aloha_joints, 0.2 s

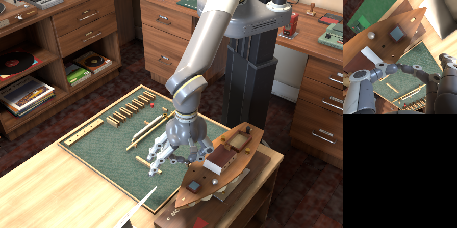R joints -59 63 -23 66 7 66 36, 525 508 995, 0 0 -100, 94 -34 0, 8, tips 0 -18 158, 30 106 170, 0 14 160, -30 106 170. Torso joints 927. Base. Camera 888 1158 1806, -34 -69 -64, -89 46 -2
[-1.038, 1.092, -0.404, 1.159, 0.130, 1.146, 0.621, 0.06, 0.000, -0.018, 0.158, 0.030, 0.106, 0.170, 0.000, 0.014, 0.160, -0.030, 0.106, 0.170, 0.927, 0.000, 0.000, 0.000]

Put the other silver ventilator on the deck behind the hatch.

[-1.076, 1.119, -0.429, 1.127, 0.151, 1.165, 0.752, 0.00, 0.000, -0.015, 0.157, 0.030, 0.105, 0.171, 0.000, 0.010, 0.158, -0.030, 0.106, 0.171, 0.927, 0.000, 0.000, 0.000]
